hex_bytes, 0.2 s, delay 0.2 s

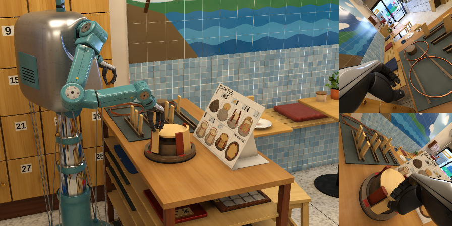R -68 712 1816, -1 100 -3, 62 3 78, 6, tips 15 35 124, 21 55 126, 5 56 125. L -363 688 2521, 0 100 0, -82 0 -57, 20, tips 15 -29 125, 21 -64 126, 4 -64 125. Base. Camera 864, 0 33 94, 100 1 0

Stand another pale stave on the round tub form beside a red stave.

80783B843800800800FFF800800800800800800800800800800800800800800800CB9800800800800800800800800800800800800
